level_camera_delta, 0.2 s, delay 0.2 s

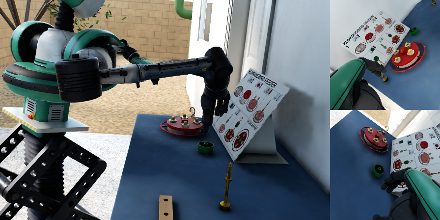R 141 295 914, 0 100 2, 19 -2 98, 51, tips 15 14 124, 23 79 125, 7 80 125, -10 40 66, -22 39 60. L -66 314 1527, 26 95 -19, -77 32 56, 90, tips 15 5 124, 24 -100 126, 6 -99 125, -10 -40 66, -21 -39 60. Base. Camera 463, 2 27 96, 100 -7 0

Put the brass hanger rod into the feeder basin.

R528499383500514500499t500500500i500500500r500500500l500500500 L591534427491534490501t500500500i500501499m500500500r500500499l500500500
